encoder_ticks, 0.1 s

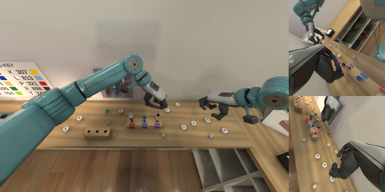R joints 51 76 -50 126 72 -56 14, 427 -276 152, 1 0 -100, 82 57 1, 15, tips 17 26 106, 17 68 108, 6 44 74. L joints 75 10 -68 76 93 -77 -48, 460 -50 146, 0 0 -100, 29 96 0, 5, tips 18 -32 106, 18 -60 108, 6 -45 62. Torso joints 350. Base. Head 0 45. Camera 135 0 548, 71 0 -71, 0 -100 0
2634,2914,1476,3479,2867,1407,2204,15,17,26,106,17,68,108,6,44,74,2906,2164,1276,2909,3108,1176,1501,5,18,-32,106,18,-60,108,6,-45,62,350,0,0,2048,2048,2560

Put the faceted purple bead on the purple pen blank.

2634,2913,1476,3478,2867,1406,2203,15,17,26,107,17,67,108,6,43,73,2912,2124,1273,2867,3114,1163,1467,0,18,-37,104,19,-54,105,6,-45,62,350,0,0,2048,2048,2560
